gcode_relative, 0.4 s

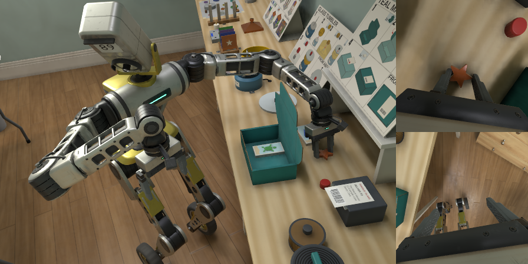R 400 -199 235, 0 0 -100, 0 -100 0, 110. L 536 372 17, 19 -8 -98, -37 -93 1, 48. Base. Camera 987 -498 889, -64 47 -61, 67 73 -14

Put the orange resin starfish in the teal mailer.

T2 G91 G1 X-0.1 Y0.1 Z40.9 A0.0 B0.0 C0.0 S37.8
